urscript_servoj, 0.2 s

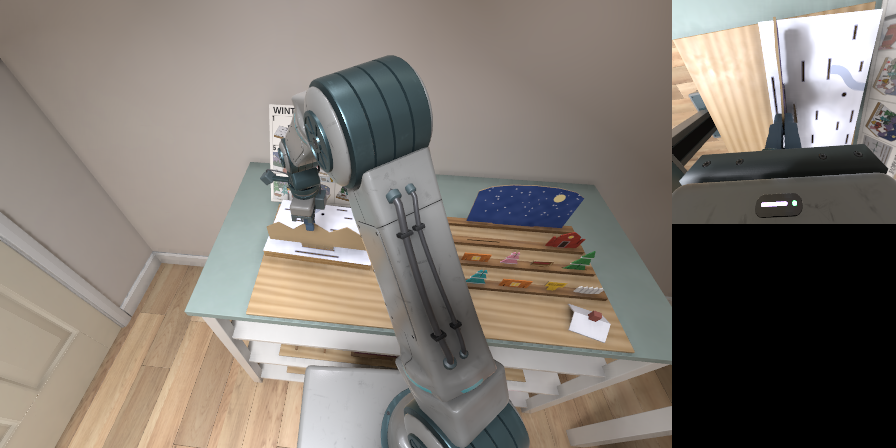R joints -37 33 -10 103 5 46 122, 502 245 937, 0 -4 -100, 99 -11 0, 2. Torso joints 536. Base. Camera 1 154 1543, 64 3 -77, 5 -100 0
servoj([-0.6494, 0.5792, -0.1725, 1.7964, 0.0906, 0.7945, 2.1236])
rq_move(250)
set_torso([0.536])
set_base([0.000, 0.000, 0.0000])

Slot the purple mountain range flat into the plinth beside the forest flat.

servoj([-0.6487, 0.5882, -0.1715, 1.7987, 0.0926, 0.7829, 2.1227])
rq_move(255)
set_base([0.000, 0.000, -0.0001])
